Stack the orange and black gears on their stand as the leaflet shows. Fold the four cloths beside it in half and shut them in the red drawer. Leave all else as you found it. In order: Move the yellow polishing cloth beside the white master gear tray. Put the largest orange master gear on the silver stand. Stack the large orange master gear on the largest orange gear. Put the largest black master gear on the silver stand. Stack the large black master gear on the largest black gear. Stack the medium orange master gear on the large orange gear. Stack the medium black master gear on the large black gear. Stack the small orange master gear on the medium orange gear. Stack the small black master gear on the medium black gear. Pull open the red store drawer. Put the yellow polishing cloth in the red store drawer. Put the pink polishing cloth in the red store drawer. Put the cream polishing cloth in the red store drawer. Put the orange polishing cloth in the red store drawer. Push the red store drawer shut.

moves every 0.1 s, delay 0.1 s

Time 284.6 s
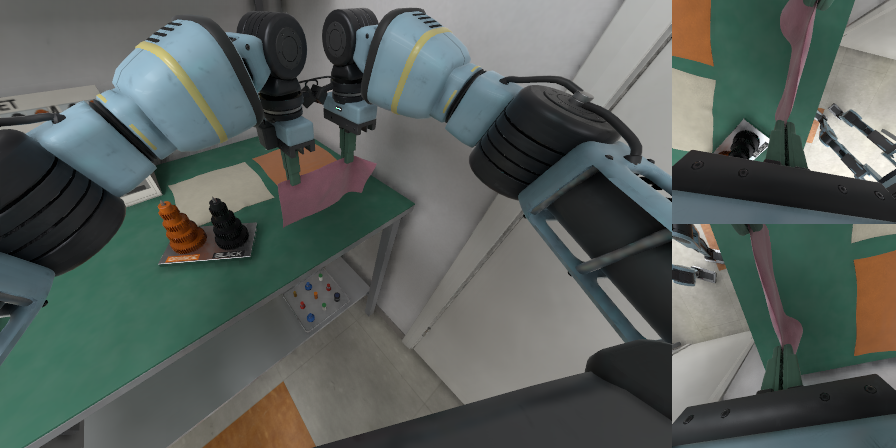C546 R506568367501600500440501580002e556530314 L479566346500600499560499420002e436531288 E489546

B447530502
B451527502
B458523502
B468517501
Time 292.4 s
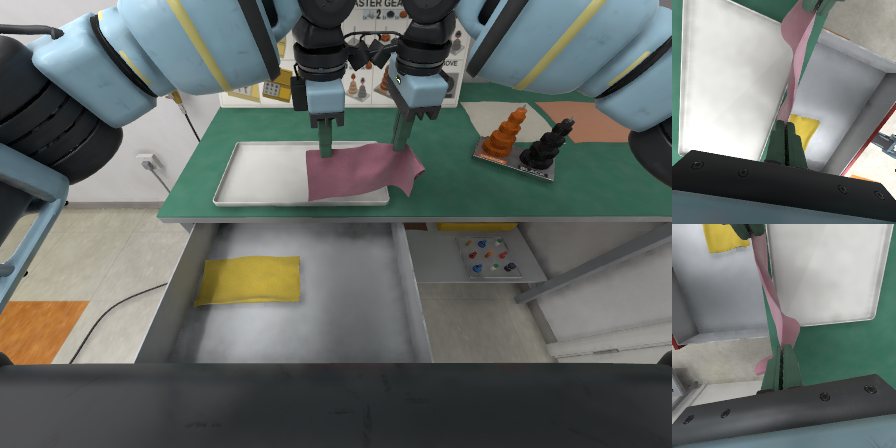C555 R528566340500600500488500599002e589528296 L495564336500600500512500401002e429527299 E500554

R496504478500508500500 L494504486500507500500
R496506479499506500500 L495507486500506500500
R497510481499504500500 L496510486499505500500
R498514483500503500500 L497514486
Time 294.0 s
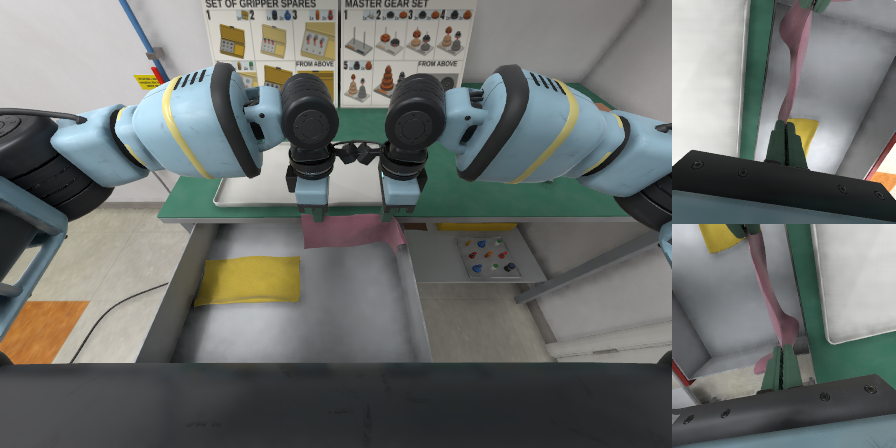C555 R525594321500600500501500600002e597543294 L491593321500600500499500400002e417543298 E500554

R500523501500500501500 L500523500
R499523498 L499522498
R499522495 L498522495
R498520491501500500500 L498521491501500499500
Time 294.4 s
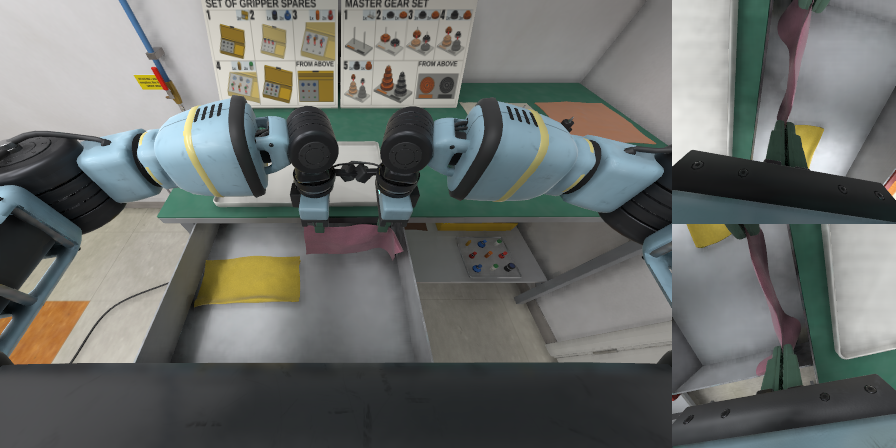C555 R525605321500600500501500600002e597548294 L491603321500600500499500400002e417548298 E500554

R498518488502500500500 L498518487502500499500
R498516485502500500500 L498516485502500500500
R498513485502500500500 L498513485502500500500
R498511487502500500500 L498511486502500500500
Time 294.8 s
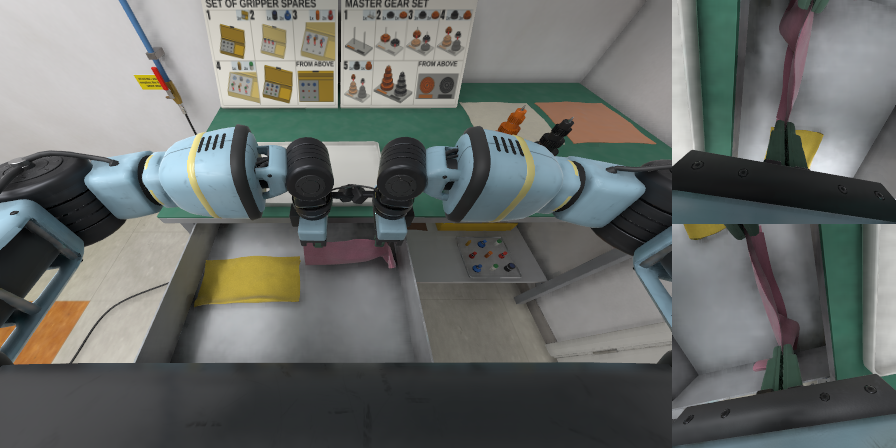C555 R524613316500600502501498600002e598553293 L491611316500600502499502400002e415553296 E500554

R498508490502500500500 L498507490502500500500
R499505493 L499504493
R499502497501500500500 L500502496
hold
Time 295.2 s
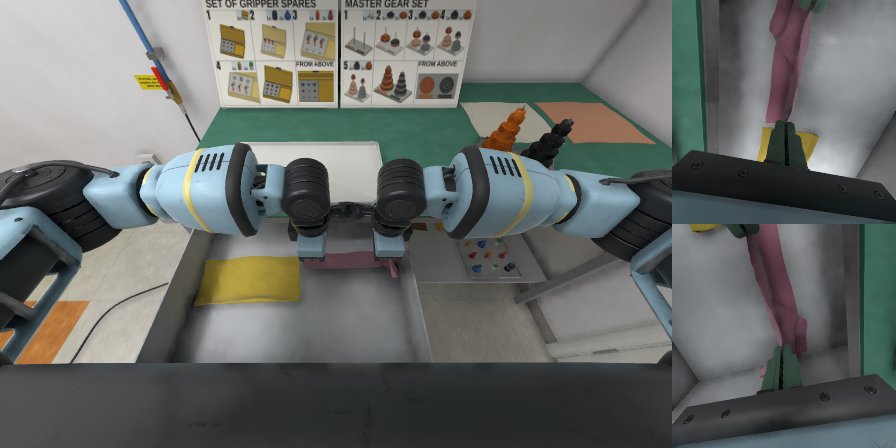C555 R524616312500600505501495600002e599555292 L490615312500600505499505400002e413555295 E500554

R500500500
hold
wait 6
R499501498 L500501499501500500500
R499501497 L499502497
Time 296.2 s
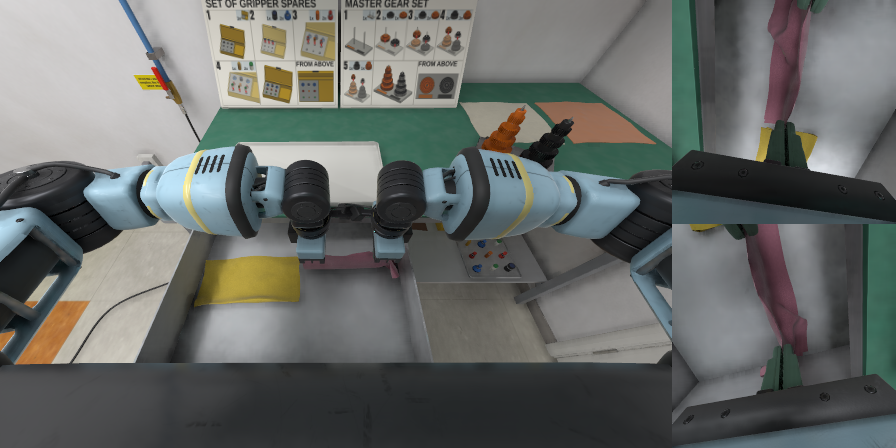C555 R524616311500600505501495600002e599555292 L490615312500600505499505400002e413555295 E500554

R499503494501501500500 L498503494501500500500
R499503491502501500500 L498503491501500500500
R498504488502500500500 L498504488502501500500
R498505488 L498504487502501500500
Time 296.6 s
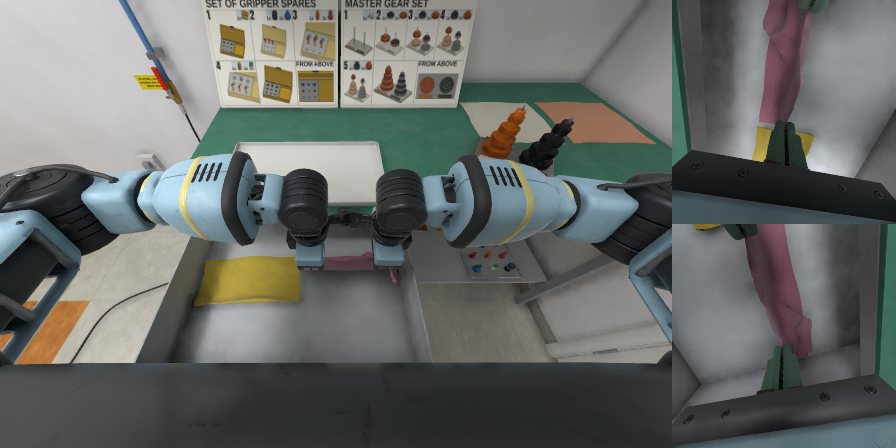C555 R523618308500600507502493600002e599556292 L489616309500600507499507400002e412556295 E500554

R498506487502500500500 L497505487502500500500
R498505487 L497505487502500500500
R498504487502500500500 L498505486502500500500
R497504486502500499500 L498504486502500500500
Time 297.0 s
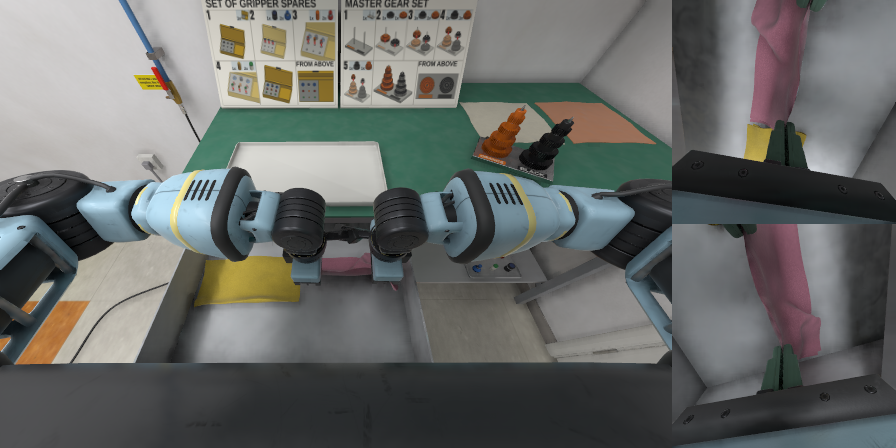C555 R522620303500600509502491600002e599558291 L488618303500599510498510401002e411558294 E500554

R497504486502500499500 L498504486502500500500
R498503487502500500500 L497503486502500500500
R498503486502500500500 L497503486502500500500
R498504486502501500500 L497503486502500500500
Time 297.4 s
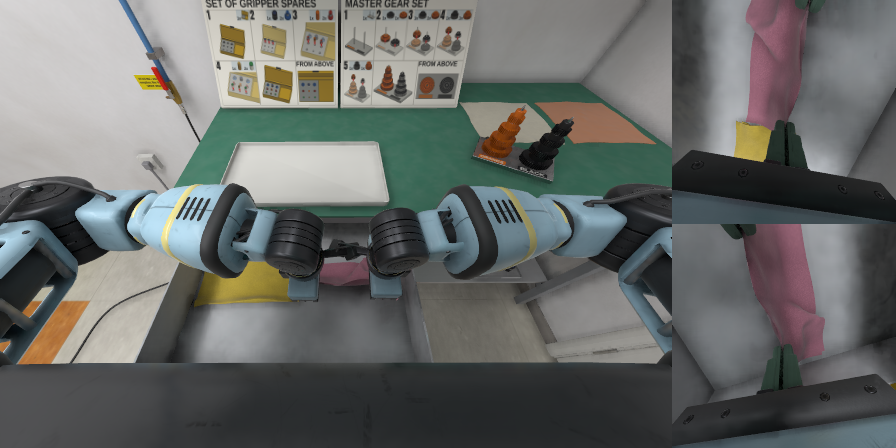C555 R521621297500599513502487599002e598560291 L487620297500599513499513401002e410560293 E500554

R497504486502500500500 L498503486502500500500
R498503486502500500500 L498503486502500500500
R498502488502500500500 L498503487
R498502490 L498502489501500500500
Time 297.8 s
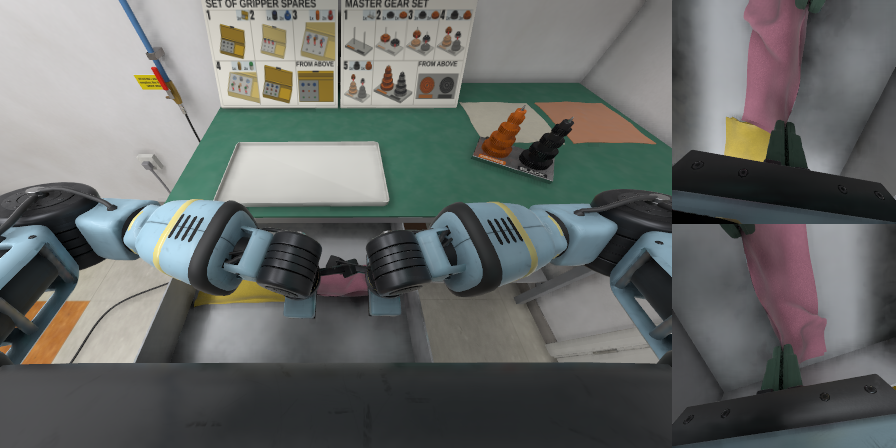C555 R520623291501599516502484599002e597562291 L486621291501599516499516401002e409562293 E500554

R498502493501500500500 L498501493
R499501495 L499501495501500500500
R500501497
hold
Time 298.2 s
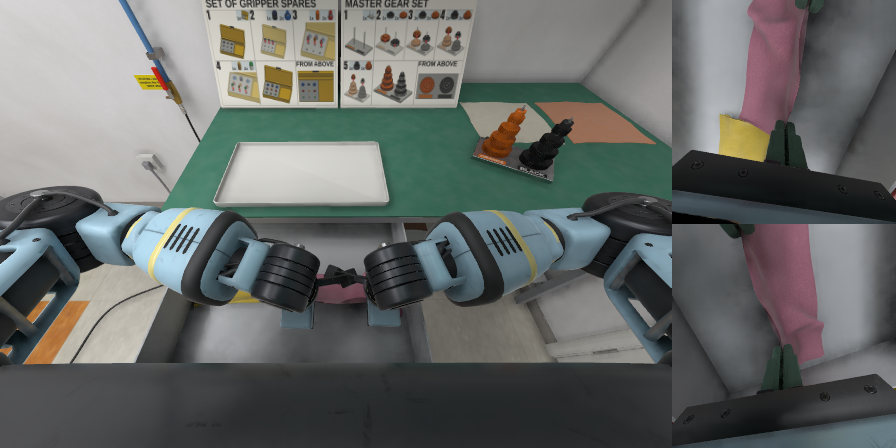C555 R520623288500599517502483599002e595564291 L486622288501598517499517402002e409563292 E500554

hold
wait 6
R500500499 L500501499
R500501498 L500502497
R499503495499500500500 L499503495498500500500
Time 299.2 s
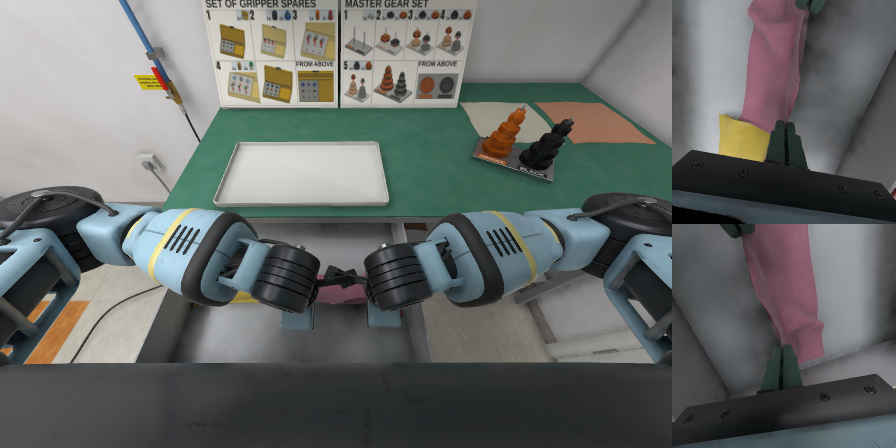C555 R520624288500599517502483599002e595564291 L486622288501598517499517402002e409563292 E500554

R499504493498500500500 L499503493497500501500
R499505491497500500500 L499504491497500501500
R499505490496500500500 L499505490497501500500
R499506489496500500500 L498506489497501500500
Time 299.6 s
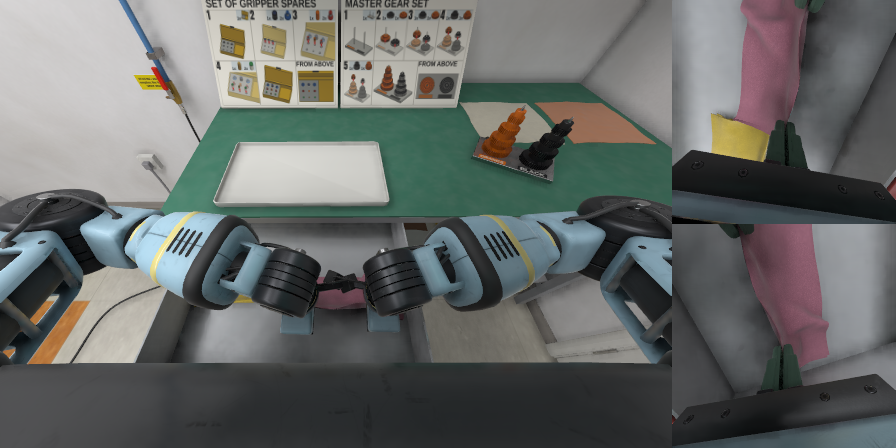C555 R519625285501599514502486599002e595565291 L485624285500599514499514401002e409564292 E500554

R499506490497500501500 L498506490496500500500
R499506490497500501500 L498505490496500500500
R499505490496500500500 L499505490496500500500e500502500
R499506489496500500500e497503501 L499506489497500500500e501502500
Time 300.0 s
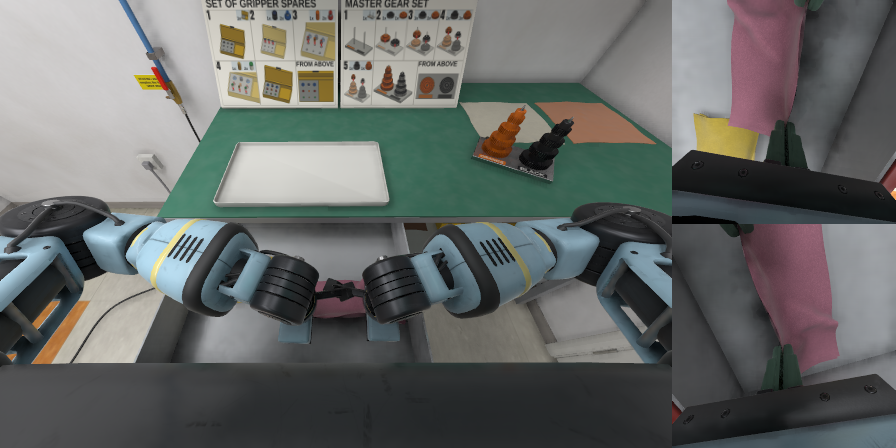C555 R519628281500600509502491600002e595568290 L485626281500600509498509400002e409566291 E500554

R499506490497500500500 L499506490497500500500
R499506490497500500500 L499506490496500500500
R499506490497500500500 L499506490496500500500
R499506490497500500500 L499506490
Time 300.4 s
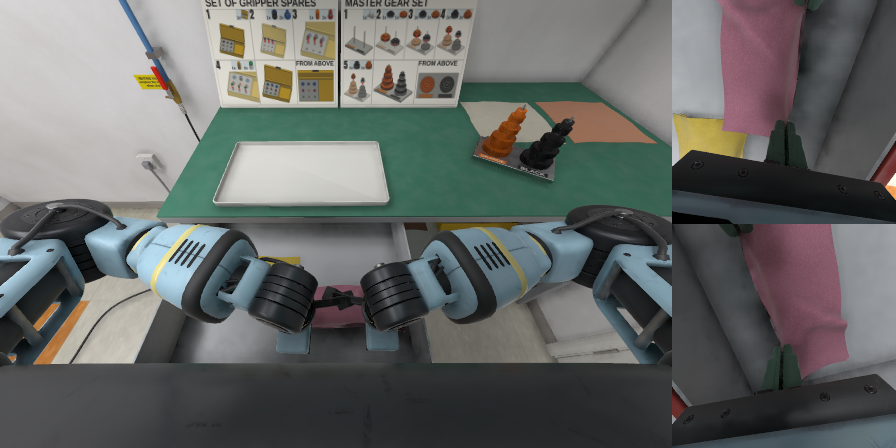C555 R519630276500600504502496600002e594569290 L484628276500600504498504400002e409567290 E500554

R499506490 L499505490498500500500
R499505491498500500500 L499504491
R500503493 L500503493
R500502495 L500503495
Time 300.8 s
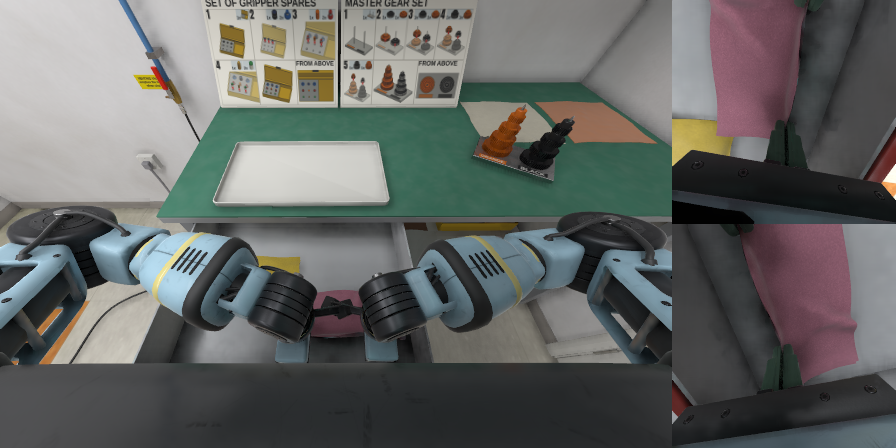C555 R518632272500600501501499600002e593572289 L484630272500600501499501400002e409570289 E500554

R500502497 L500502497
R500501498
L500500499
hold
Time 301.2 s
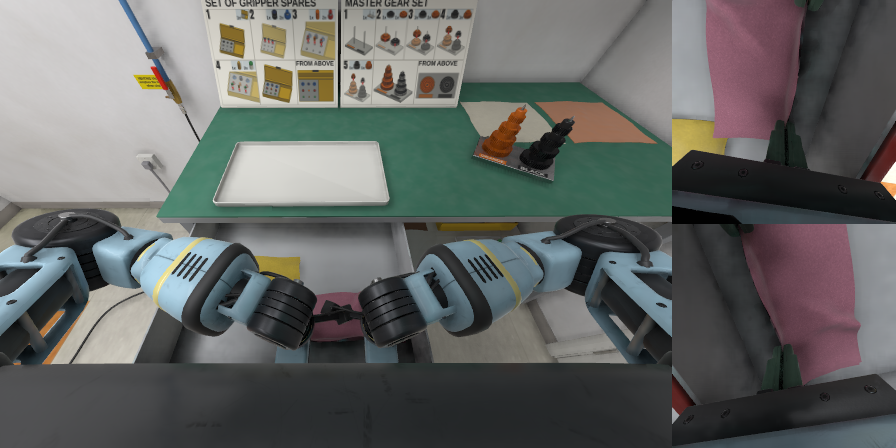C555 R518633270500600500502500600002e593572289 L484631271500600501499501400002e409571289 E500554

hold
hold
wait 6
R500500500500500500515 L500500499499500500514
R500500499500500500507 L500500499499500500507
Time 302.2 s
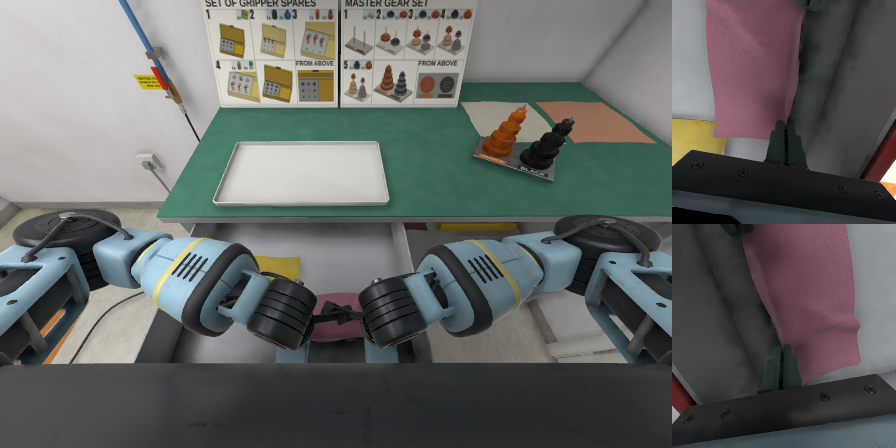C555 R518633270500600500502500600002e593572289 L484631270500600501498501400004e409571289 E500554

R500500498500500500507 L500500499
L500500498500500500504
R499500498 L500500498500500501506
hold
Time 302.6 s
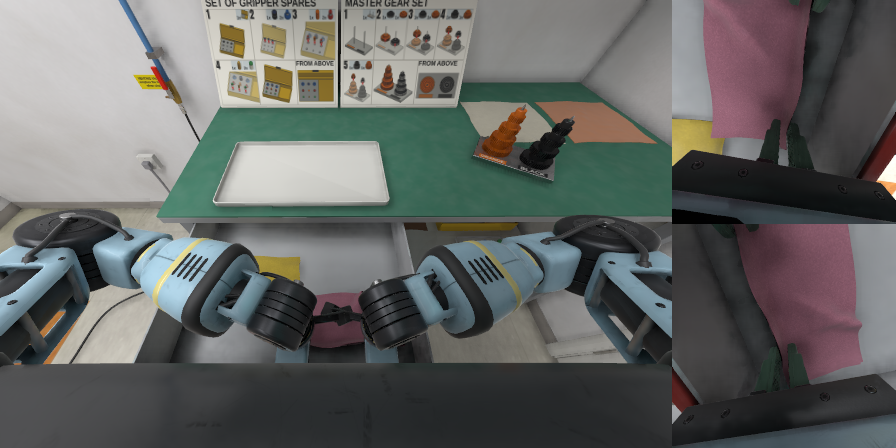C555 R518633270500600500502500600012e593573289 L484631270500600500499500400014e409571289 E500554

R500500499 L500500500500500500500
hold
R500500499500499500503
hold
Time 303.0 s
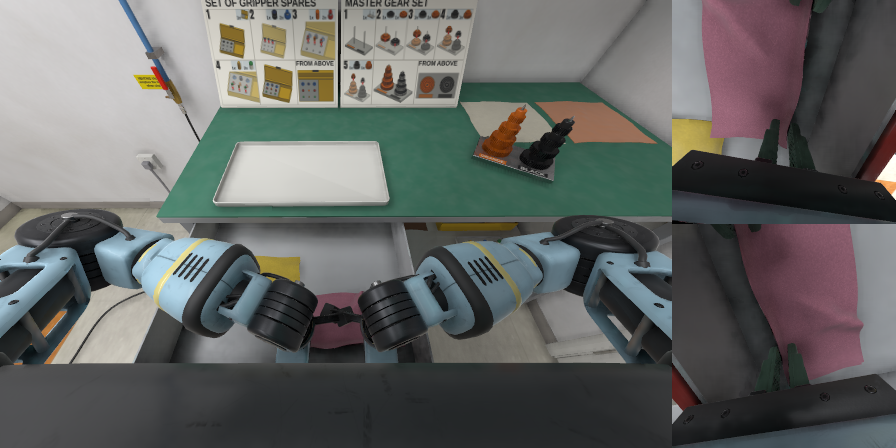C555 R518633269500600500501500600012e593573289 L484631270500600500498500400014e409571289 E500554

R500500500500500500500
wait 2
R500500499 L500500499
R500500498 L500499497500500500503
R500500496 L500499495
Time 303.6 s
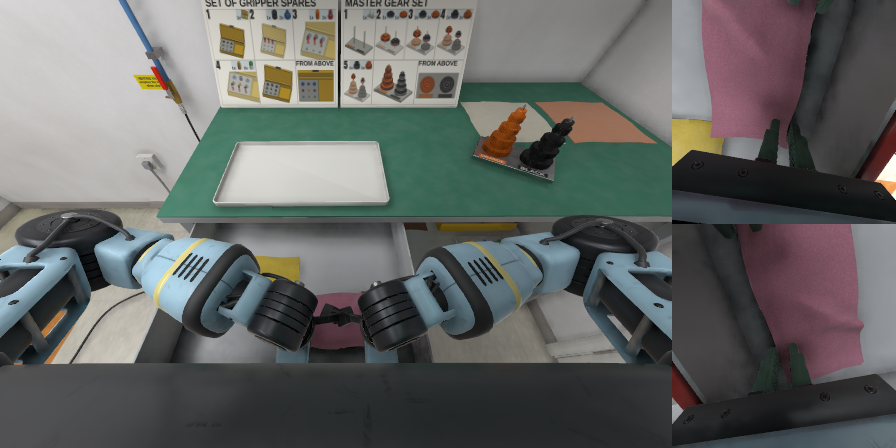C555 R518633269500600500501500600015e593573289 L484631269500600500499500400014e409571289 E500554

R500499495500500500503 L500499494
R500498494 L500498494
R500496494 L500496494
R500494496 L500494496
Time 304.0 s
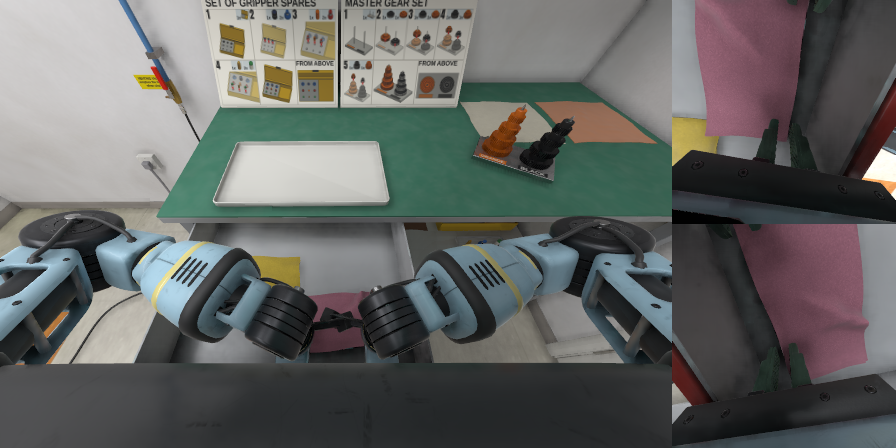C555 R518632267500600500501500600015e592573289 L484631267500600500499500400017e410572289 E500554

R500492498500501500503 L500492498
R500492499 L500491499
R500491499 L500491499
R499491500 L500491500
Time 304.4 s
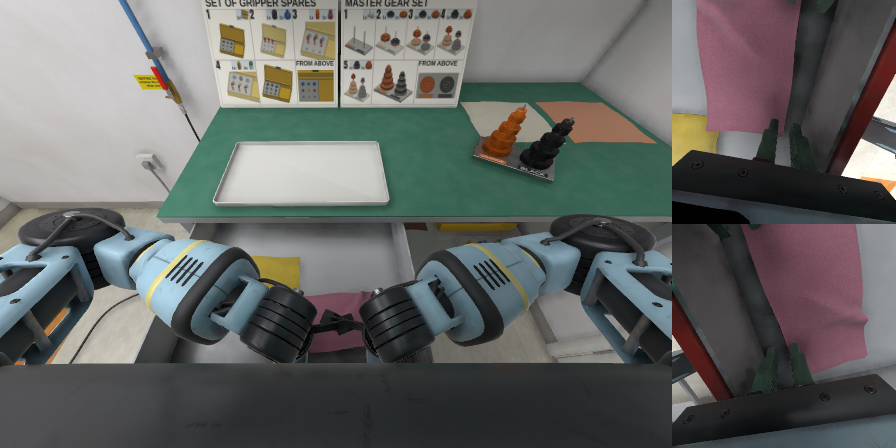C555 R518629266500600500502500600018e592573289 L484628266500600500499500400017e410571290 E500554

R500491501 L500491501
R500491502 L500491502
R500491502 L500491502
R500491501 L500491501
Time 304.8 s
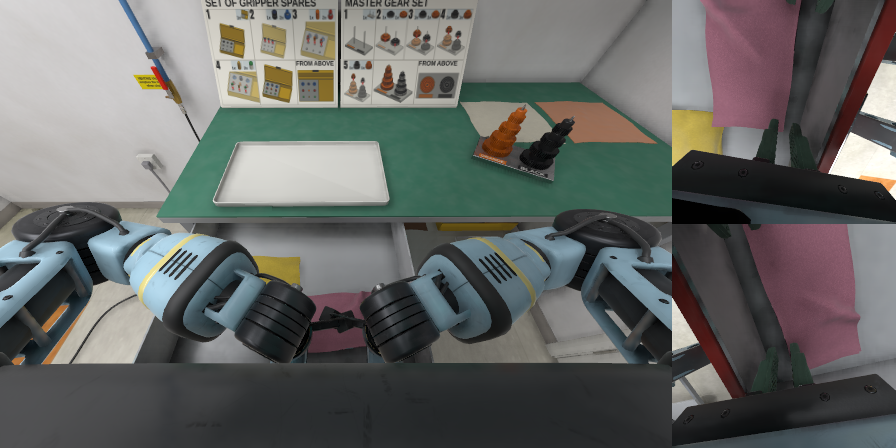C555 R518625266500600500502500600018e591571290 L484624266500600500498500400017e410569291 E500554

R500491501 L500491501
R500492501 L500492501
R500493501 L500493502
R500495501 L500495501
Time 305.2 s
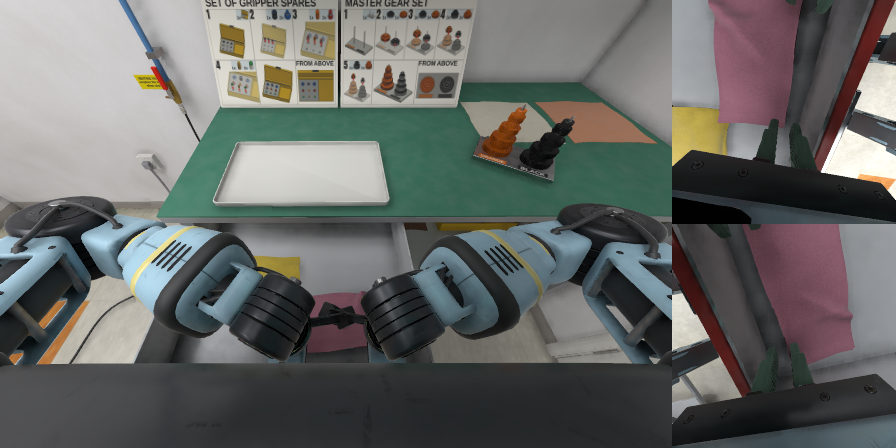C555 R518622267500600500502500600018e591569291 L484620267500600500498500400017e410567291 E500554

R500497500 L500497500
R500498500 L500499500
hold
hold
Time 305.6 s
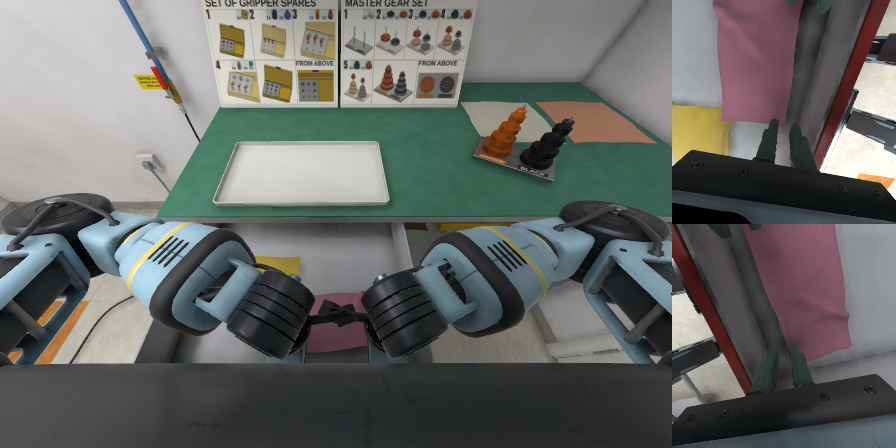C555 R518620267500600500502500600018e591568292 L484618267500600500498500400017e411566292 E500554

hold
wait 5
R500496502 L500495503
R500490505500499500503 L499490506500500500504
R500482510 L499482510
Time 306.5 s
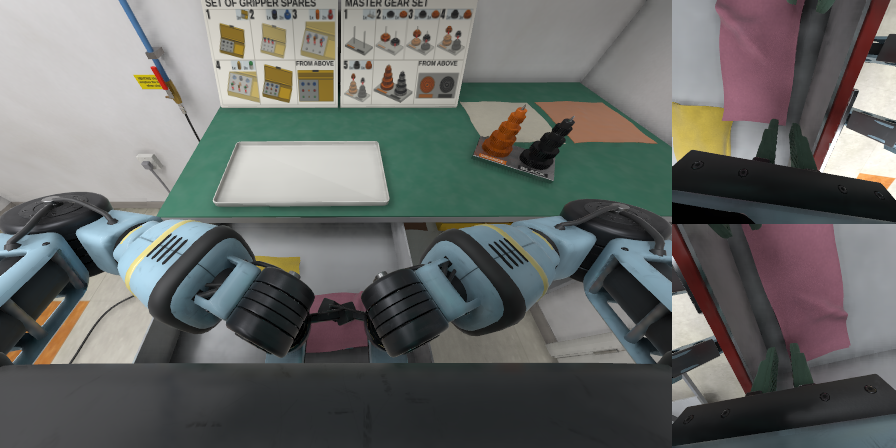C555 R518619267500600500502500600018e591567292 L484617268500600500498500400017e410565292 E500554

R501476514500500500505e503479505 L499476514e495479504
R501470519 L499470520500499499500
R500467523 L498467524500499499505
R500468526 L498468527500500500500
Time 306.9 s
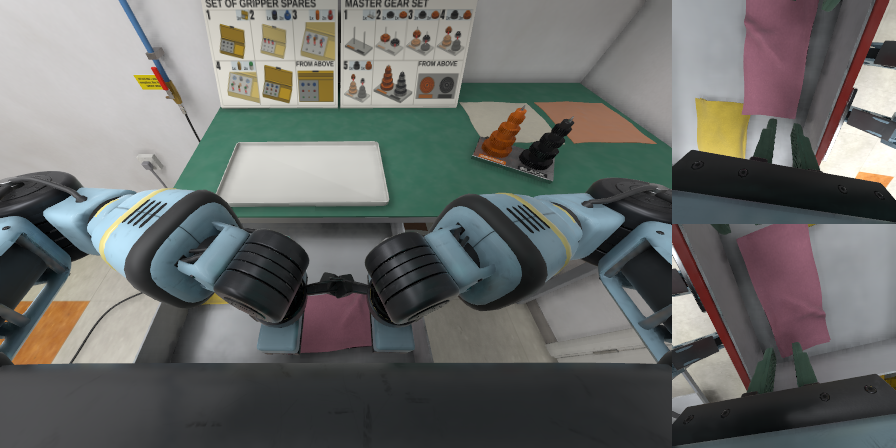C555 R518608274500600500501500600024e592560294 L483606275501600500499500400026e408558293 E500554

R501470529500500500504 L498470531
R501472532 L498473533
R500473534 L498475535501500500503
R500475535 L498475536
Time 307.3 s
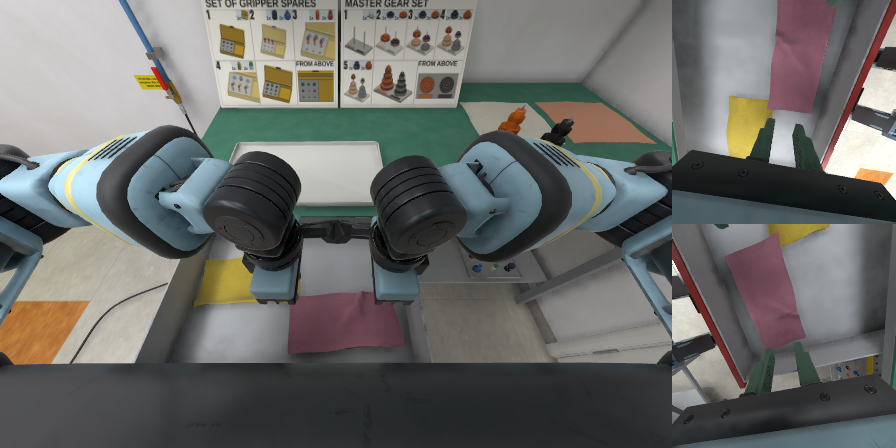C555 R518595287500600500501500600028e595551295 L482593288501600500499500400029e405549293 E500554

R501475536500500499503 L498475536
R501475536 L499475536
R500475535e498477502 L498475536500500500504
R500476536e496477502 L498477537
